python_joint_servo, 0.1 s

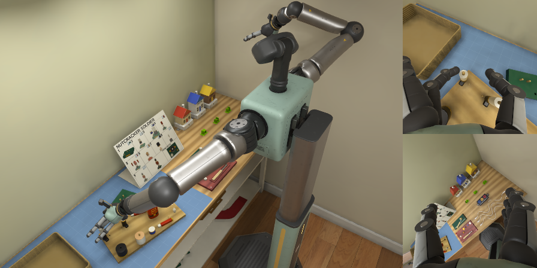R joints 48 124 -11 129 -71 20 -101, 402 -480 629, 63 -12 -77, -58 -73 -36, 126, tips 0 -75 145, 23 74 147, 0 74 147, -23 74 147. L joints 77 80 -126 91 5 -29 -158, 553 621 155, 70 32 -64, 42 -91 0, 50, tips 0 40 145, 23 -103 129, 0 -28 147, -23 -103 129. Torso joints 935. Base. Camera -372 1019 1366, 48 -60 -64, -80 -60 -4
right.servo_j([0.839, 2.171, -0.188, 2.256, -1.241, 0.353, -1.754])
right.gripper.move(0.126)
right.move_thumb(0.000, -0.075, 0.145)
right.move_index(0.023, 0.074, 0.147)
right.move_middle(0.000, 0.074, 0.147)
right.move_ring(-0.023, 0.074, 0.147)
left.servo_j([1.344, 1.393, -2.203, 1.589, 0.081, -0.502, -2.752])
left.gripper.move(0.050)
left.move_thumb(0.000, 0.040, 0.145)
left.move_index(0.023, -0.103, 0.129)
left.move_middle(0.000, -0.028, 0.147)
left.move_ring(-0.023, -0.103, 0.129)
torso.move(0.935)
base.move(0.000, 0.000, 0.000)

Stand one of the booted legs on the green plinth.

right.servo_j([0.843, 2.172, -0.190, 2.257, -1.241, 0.353, -1.755])
left.servo_j([1.313, 1.360, -2.207, 1.506, 0.104, -0.453, -2.729])
left.gripper.move(0.038)
left.move_thumb(0.000, 0.029, 0.145)
left.move_middle(0.000, -0.025, 0.147)
